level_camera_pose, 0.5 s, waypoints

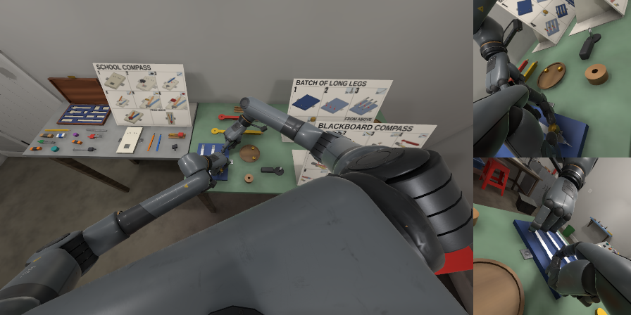R -22 676 434, -13 99 -8, -85 -15 -51, 0, tips 35 77 94, 30 110 120, 6 40 65, -13 37 60. L -72 670 299, 0 100 -1, -63 -1 -77, 2, tips 16 -33 107, 25 -58 109, 6 -45 63, -14 -43 57. Base. Head -24 61. Camera 696, 0 88 48, 100 0 0
R494669358487599492415485449000t500500500i500500500m500500500r500500500 L482667325500600499437499423002t500500500i500500500m500500500r500500500 B500500500 E500500

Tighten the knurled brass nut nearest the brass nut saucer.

R495667359489599493415487449000i501496502 L482665325499600500437499423000t502494498i500505497
